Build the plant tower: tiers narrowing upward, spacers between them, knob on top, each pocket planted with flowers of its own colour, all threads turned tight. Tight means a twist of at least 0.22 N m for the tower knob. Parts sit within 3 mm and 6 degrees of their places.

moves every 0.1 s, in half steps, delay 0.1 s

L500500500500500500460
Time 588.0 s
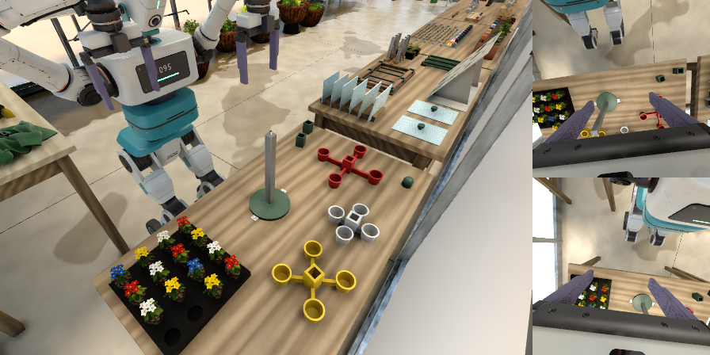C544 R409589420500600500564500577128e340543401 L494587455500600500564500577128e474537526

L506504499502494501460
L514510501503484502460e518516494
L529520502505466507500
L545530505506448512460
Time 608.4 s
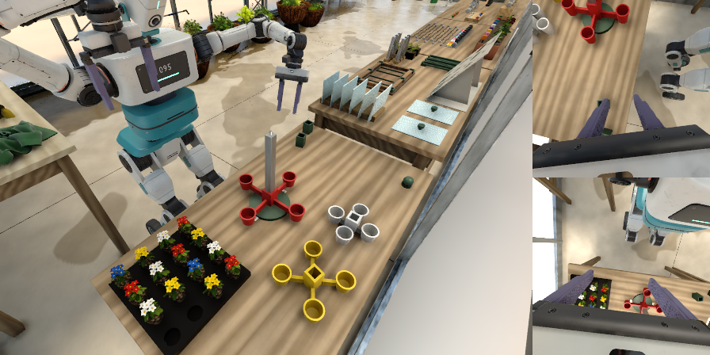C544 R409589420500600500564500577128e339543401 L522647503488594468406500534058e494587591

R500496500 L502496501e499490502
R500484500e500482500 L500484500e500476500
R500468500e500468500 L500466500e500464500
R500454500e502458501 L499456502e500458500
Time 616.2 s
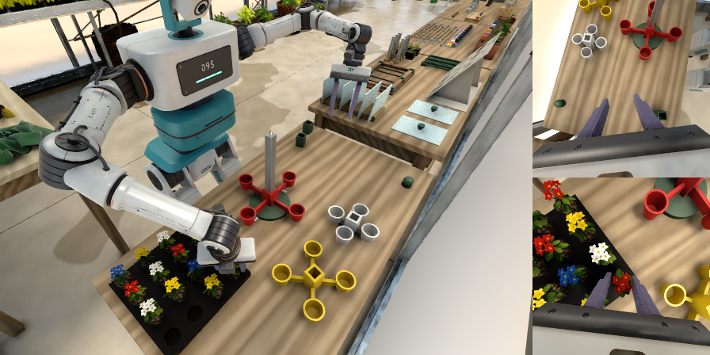C544 R476675339498597524600500509047e412577340 L568630464488594468406500534058e540569552

R500500500500500500497
hold
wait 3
R500488500
R500472500
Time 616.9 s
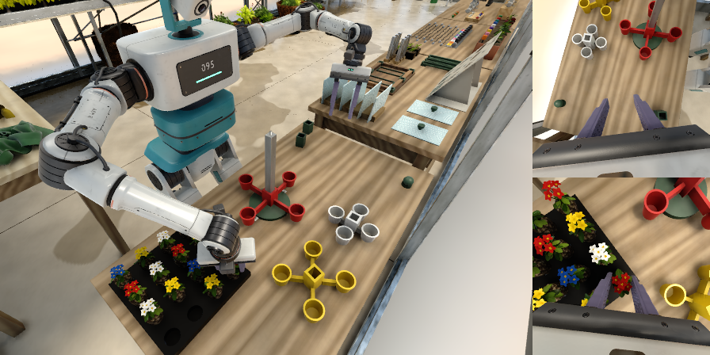C544 R476675339498597524600500509042e412577340 L568630464488594468406500534058e540569552

R500448503
R505434509
R519440528500496500500
R534454550500490500500
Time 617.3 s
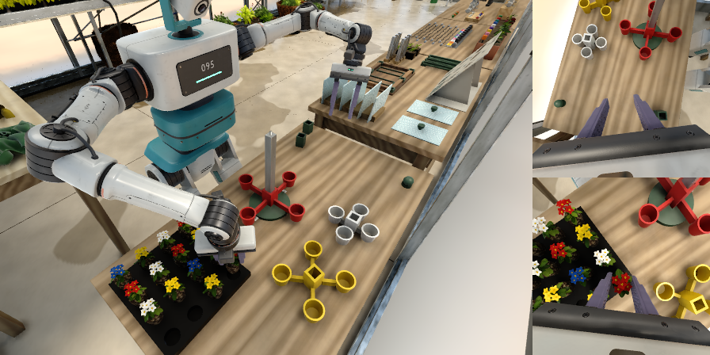C544 R477664341498597524600500509042e410572340 L568630464488594468406500534058e540569552

R547470570500486500500e543476511
R554480583500486500500
R557484589502486501500
R559486587503484500500
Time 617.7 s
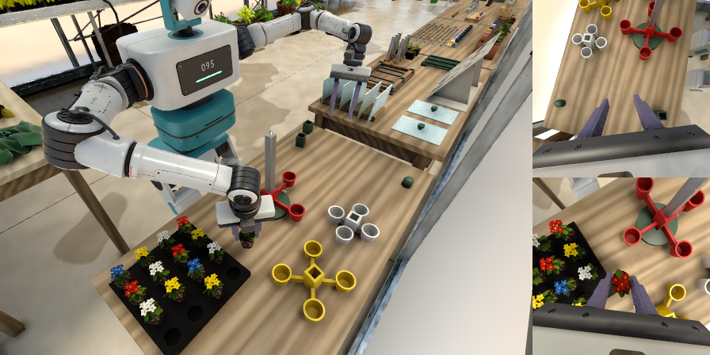C544 R488657357495597523598500520042e418567342 L568630464488594468406500534058e540569552

R559486587501484498500
R557484589500484500500e571488533
R557484589500484500500
R559484587501486498500
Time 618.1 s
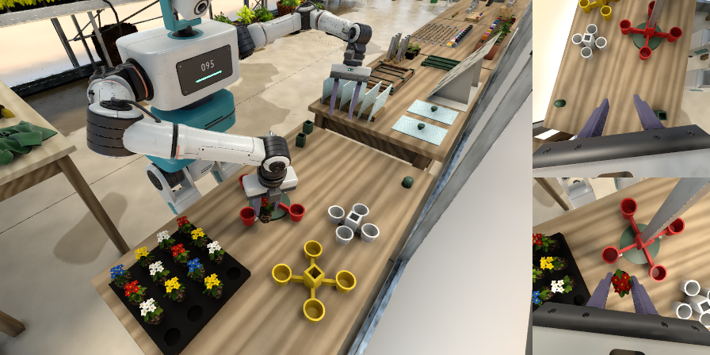C544 R501654377492597523595501532042e433566348 L568630464488594468406500534058e540569552

R557486586501486498500
R557486586500484500500
R559486587500484500500e568498562
R559484587501486498500
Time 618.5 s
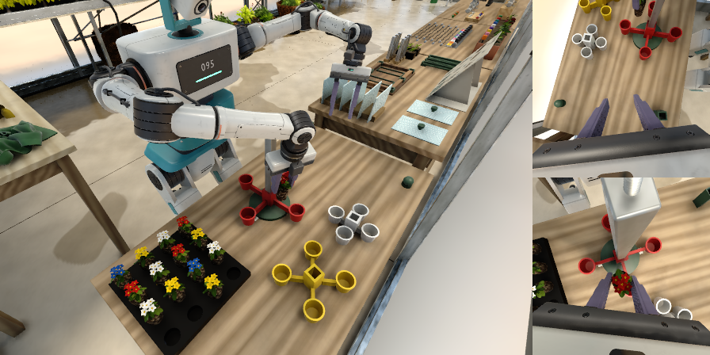C544 R513651397489597522590501543042e449566358 L568630464488594468406500534058e540569552

R559484587501486498500
R556486587500484500500
R545492584498486499500
R529500576500488497500
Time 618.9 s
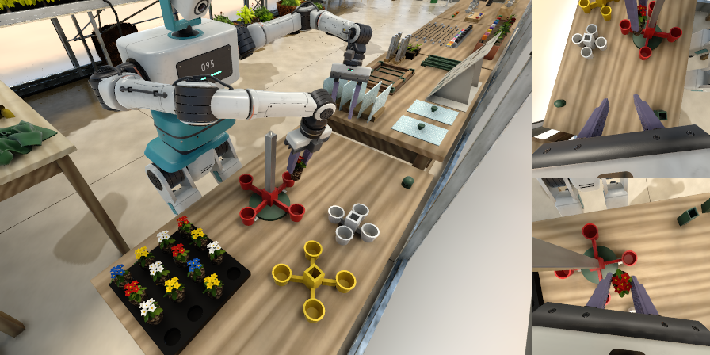C544 R526647416486597520585501553042e464568375 L568630464488594468406500534058e540569552

R496518560501492498500
R468534546501496498500
R464534530
R472522516e494496488
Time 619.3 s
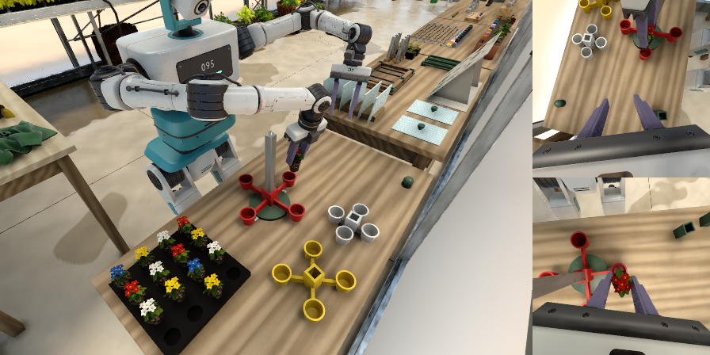C544 R524652429486597520582500558042e468570382 L568630464488594468406500534058e540569552

R484510508e497492495
hold
hold
R501500498
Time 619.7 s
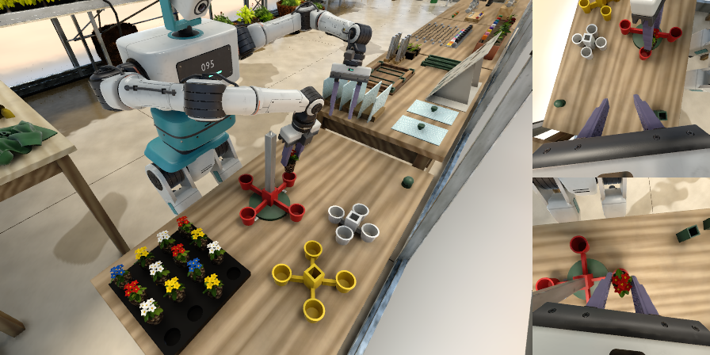C544 R521654430486597520582500558042e467569380 L568630464488594468406500534058e540569552

R501502498
R500512500
R500526500
R500544500
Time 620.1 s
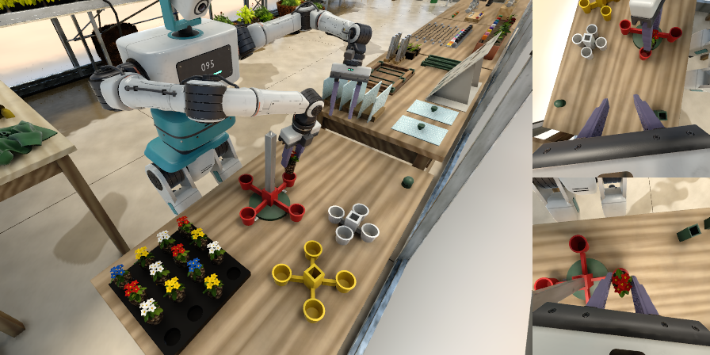C544 R521656430486597520582500557042e467569380 L568630464488594468406500534058e540569552

R501556498
R500554500
R501542498
R500526500
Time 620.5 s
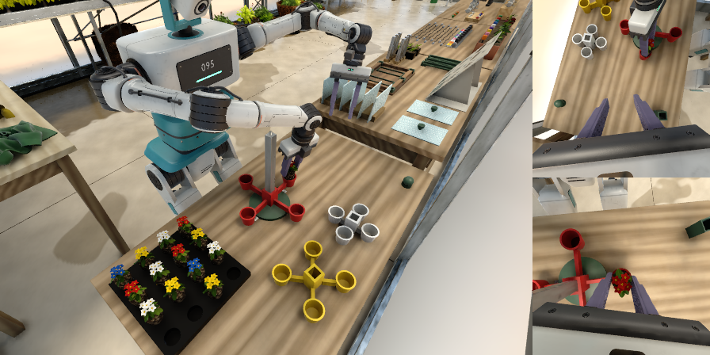C544 R521668430486597520582500558042e469576381 L568630464488594468406500534058e540569552

R500514500500500500511
hold
hold
R500500500
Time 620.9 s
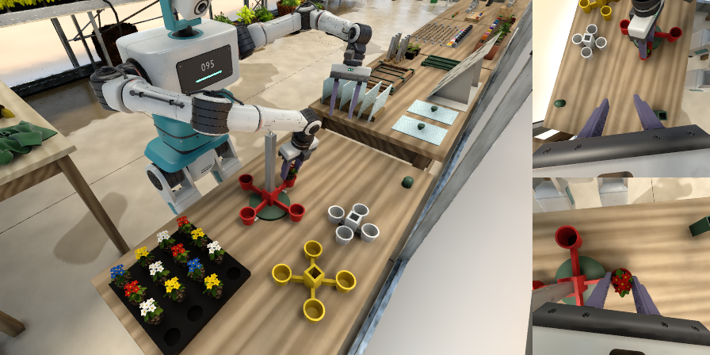C544 R521670430486597520582500558046e469579382 L568630464488594468406500534058e540569552

hold
hold
R500488500
R500472500
R500450500
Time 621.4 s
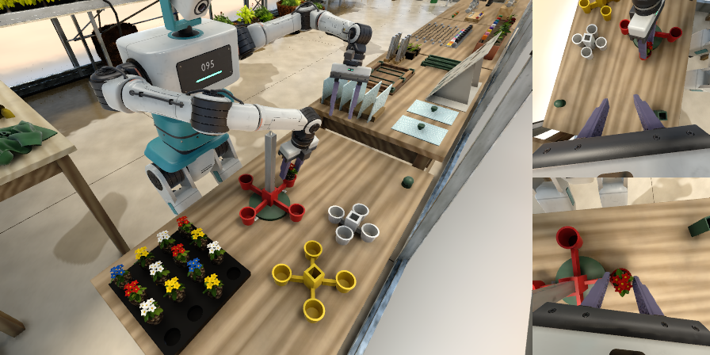C544 R521668430486597520582500558053e469578382 L568630464488594468406500534058e540569552

R500434497
R504436482
R507448462
R512470436500498503500
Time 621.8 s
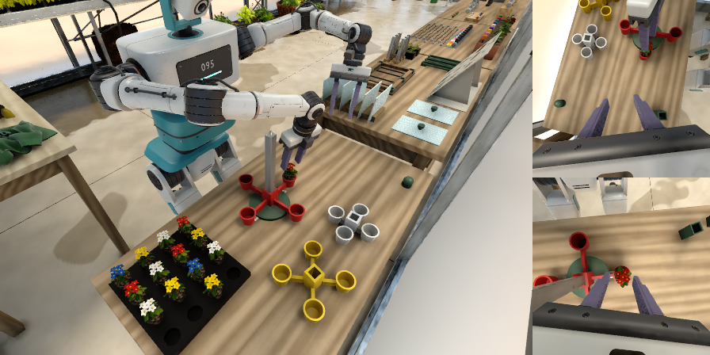C544 R522655427486597520582500558053e467571380 L568630464488594468406500534058e540569552

R517488414503496502500
R517500404503496502500e491512483
R518502400e496512489
R519502398502498501500e501520496
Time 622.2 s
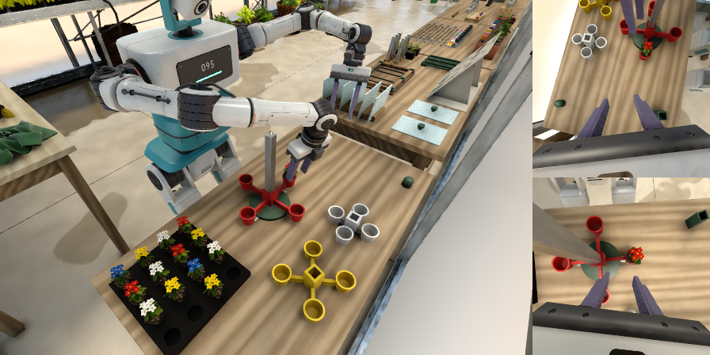C544 R525653408484596521580500559053e465572375 L568630464488594468406500534058e540569552

R517504398502496501500
R510504403500496503500
R499502415500496503500
R470502438502496501500
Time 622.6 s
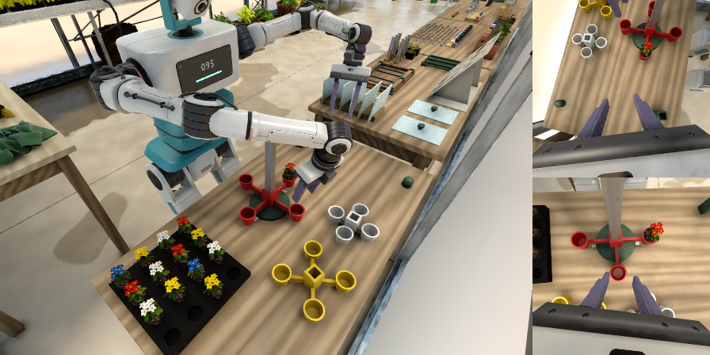C544 R528653386482596523579500561053e466577376 L568630464488594468406500534058e540569552

R438504459502494501500
R413502477503494502500
R399502492505494504500
R394502495505494504500e418474430
